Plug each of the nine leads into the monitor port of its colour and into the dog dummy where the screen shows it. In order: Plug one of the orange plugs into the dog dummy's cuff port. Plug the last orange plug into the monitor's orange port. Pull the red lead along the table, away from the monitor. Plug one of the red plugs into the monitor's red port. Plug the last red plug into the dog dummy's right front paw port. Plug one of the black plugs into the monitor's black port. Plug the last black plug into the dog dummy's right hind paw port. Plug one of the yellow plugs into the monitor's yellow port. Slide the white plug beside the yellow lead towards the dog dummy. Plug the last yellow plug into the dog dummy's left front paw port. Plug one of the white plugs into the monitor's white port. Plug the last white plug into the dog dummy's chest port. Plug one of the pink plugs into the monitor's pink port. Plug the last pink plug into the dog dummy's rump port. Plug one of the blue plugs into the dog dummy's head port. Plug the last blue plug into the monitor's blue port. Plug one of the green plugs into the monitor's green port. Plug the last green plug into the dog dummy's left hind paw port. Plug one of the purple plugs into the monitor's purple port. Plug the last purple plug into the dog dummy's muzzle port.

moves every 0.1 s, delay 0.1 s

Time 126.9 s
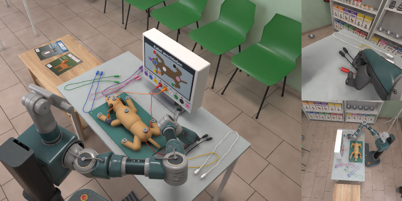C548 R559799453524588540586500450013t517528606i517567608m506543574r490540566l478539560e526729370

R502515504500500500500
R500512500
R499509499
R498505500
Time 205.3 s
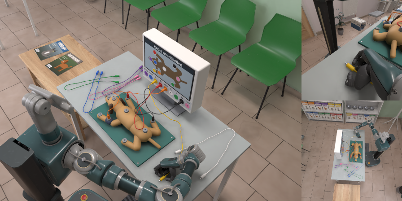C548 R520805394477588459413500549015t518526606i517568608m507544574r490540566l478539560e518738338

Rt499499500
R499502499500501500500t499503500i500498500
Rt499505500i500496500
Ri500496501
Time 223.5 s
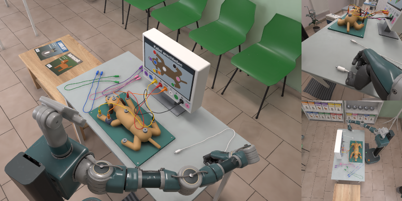C548 R576796402463588470437500578012t517528606i517566608m506544574r490540566l478539559e540747364

hold
hold
R497498499
hold
hold
R497499500
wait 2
R496499500
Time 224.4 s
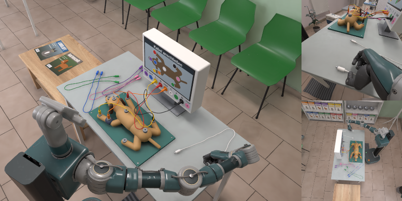C548 R576795402463588470437500578012t517528606i517566608m506544574r490540566l478539559e540747364

R495499502 B499498500
R494499503 B498495500
R493499505 B498492500
R492499506 B497490500
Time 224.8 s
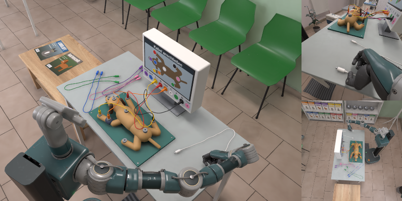C548 R575795402464588470437500577012t517528606i517566608m506544574r490540566l478539559e540748362

R490499508 B496489500
R489499509 B496488500
R488499510 B496487500
R488500512 B495485500
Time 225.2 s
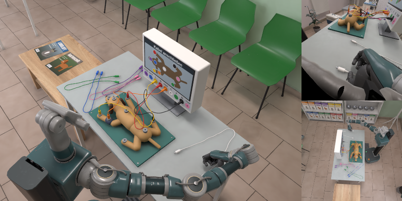C548 R575795402464588470437500578012t517528606i517566608m506544574r490540566l478539559e544748355

R487500512 B495485500
R487499511 B495484500
R487499511 B495484500
R487499512 B495484500
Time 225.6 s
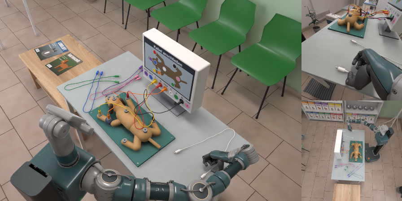C548 R575795402464588470437500577012t517528606i517566608m506544574r490540566l478539559e547749350

R488499511 B495485500
R488499511 B495486500
R489499510 B495487500
R490499509 B496488500
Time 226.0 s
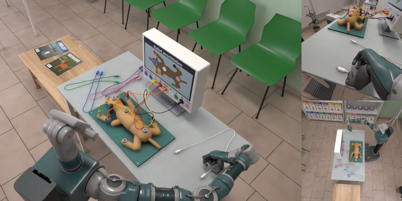C548 R575795402464588470437500577012t517528606i517566608m506544574r490540566l478539559e552749345

R491499508 B497490500
R492499507 B498491500
R494499505 B498493500
R495499503 B498495500
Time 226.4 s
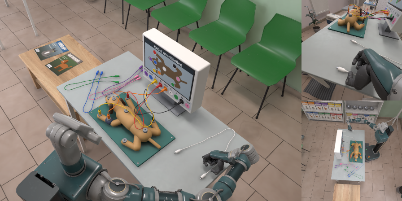C548 R576795402463588470437500578012t517528606i517566608m506544574r490540566l478539559e555749341

hold
R497499500
hold
hold
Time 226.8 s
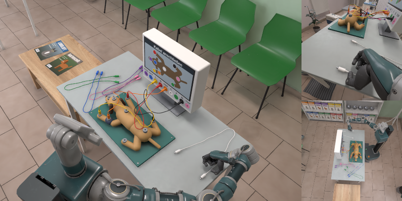C548 R575795402463588470437500578012t517528606i517566608m506544574r490540566l478539559e556749340

hold
R500499498500504500500
R501499496500508500500
R502499495500513500500
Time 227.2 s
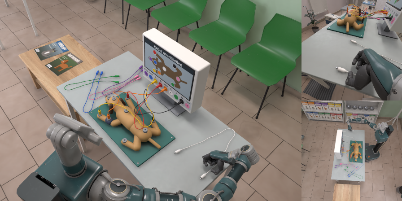C548 R575795402462588472440500580012t517528606i517566608m506544574r490540566l478539559e556749340

R501500496500517500500
R500500497500517499500
R500500497500515499500
R501499497500511500500
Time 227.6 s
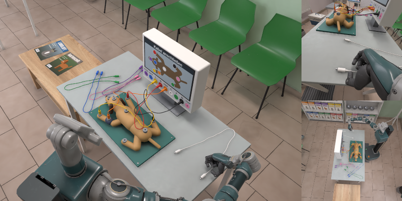C548 R576795401457588482461500592012t517528606i517566608m506544574r490540566l478539559e555748329

R501499497500507500500
R500499498500504500500
hold
hold
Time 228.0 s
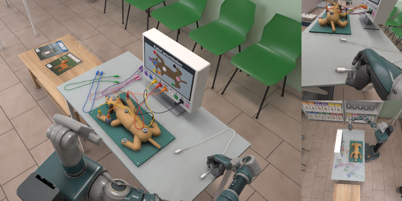C548 R577795400455588485467500595012t517528606i517566608m506544574r490540566l478539559e554747326

R499499499
hold
R500499499
R500499499
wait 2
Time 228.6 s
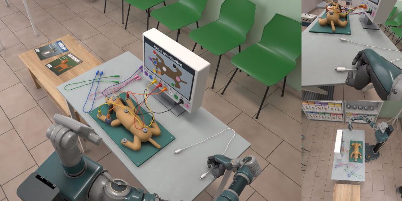C548 R577795400455588484467500595012t517528606i517566608m506544574r490540566l478539559e554747326

R492503497t500498500i500502500
R485507495
R480512493
R480515494
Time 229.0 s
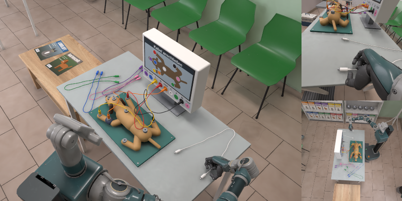C548 R573798398456588484467500594015t517526606i517568608m506544574r490540566l478539559e553747322

R487516496
R494515499
R498512500
R499509500
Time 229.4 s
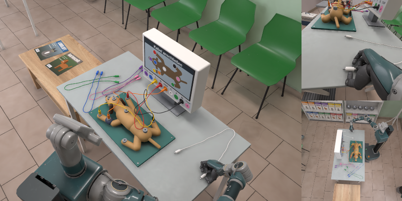C548 R570804397455588484467500594015t517526606i517568608m506544574r490540566l478539559e553747320

R499504499
hold
hold
Rt500502501i500498501
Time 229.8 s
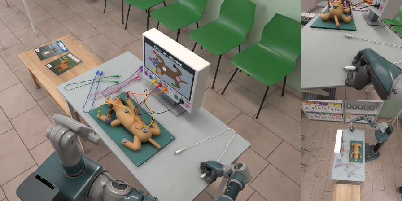C548 R570805397455588485467500595015t518526606i518568607m506544574r490540566l478539559e553748320

Rt500505501i500496501
hold
Ri500495500
Rt499502500i500495500
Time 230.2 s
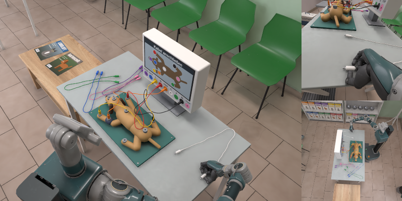C548 R570805397455588485467500595010t519530607i518565608m506544574r490540566l478539559e553748320

hold
Rt499502500i500496501
Rt499503500i500496501
Ri500496501
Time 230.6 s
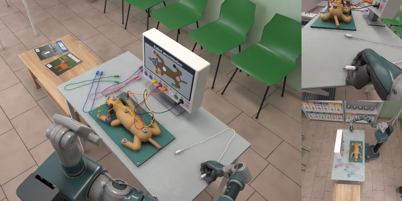C548 R570805398455588485468500595005t518532607i518560608m506544574r490540566l478539559e553748320

Rt499501499i500498499
Rt500507496i501492496m500500498r500501498l501500499
Rt501513493i503487493m500500497r500500497l501500497
Rt501515493i503487493m500500497
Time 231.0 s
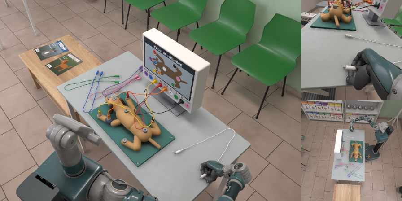C548 R570805397455588485467500595003t518533605i519558607m506544573r490540565l479539559e553748320

Ri502488494m500500497r500500497
R498501500i498488494m500500497r500500497l500500498
Ri494491495m500500497l500500498
Rt501514493i495489494m500500497r500500497l500501498
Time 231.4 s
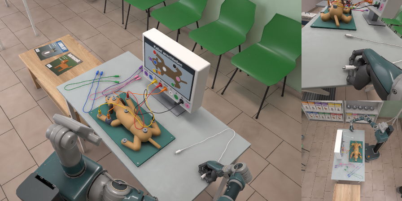C548 R570805397456588484468500595001t518535605i520557607m506544569r490540561l479540555e553748320

Ri501487493m500500497r500500497l501501498
hold
Rt501514493m500500497r500501497l500501498
R499498500
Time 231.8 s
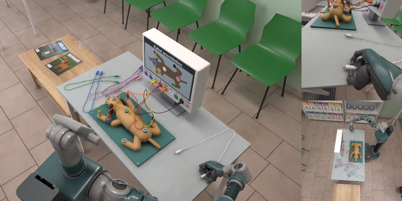C548 R570805397456588484468500595001t518535606i522557607m506544566r490540558l479541553e553748320

R499493500
R498485502502499499500i499486493m500501498r499501499l500501499
R497479505503498497500t501510495i498490495
R496472509506495494500t501506497i498494497r500501499
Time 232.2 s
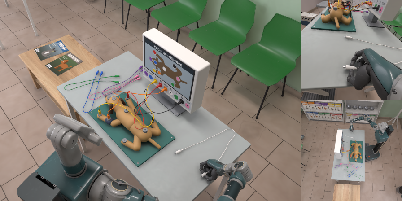C548 R570802398457589485467499594001t517535606i521557608m506544563r490541557l478542551e553747320

R495466513508491491500i500493497r500502499
R494464516510489489500
R493467516511488489500
R492470515511488488500
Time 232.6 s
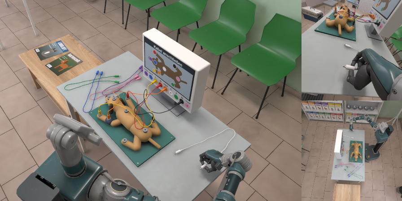C548 R569789404470595492455494589002t518534606i519558608m506545563r490543556l478542551e553745319

R492472514511489488500
R492473514511489488500
R492475514511489488500
R492476514511489488500
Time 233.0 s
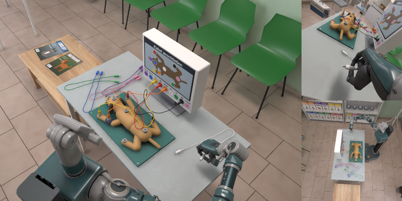C548 R566776411490599505437489577002t518534606i519558608m506545563r490543556l478542551e553742320

R491476513510489487500
R491476512510489487500
R491478512510489487500
R491479513510488487500
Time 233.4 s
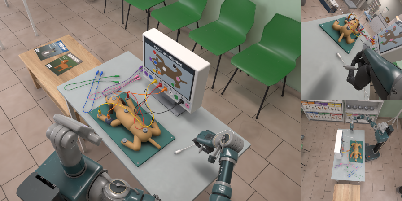C548 R564767417506598519424492565002t518534606i519558608m506545563r490543556l478542551e554741321

R490481513509488487500
R490482513508488487500t500507497i501492496
R490483513508488486500
R490485514508488486500
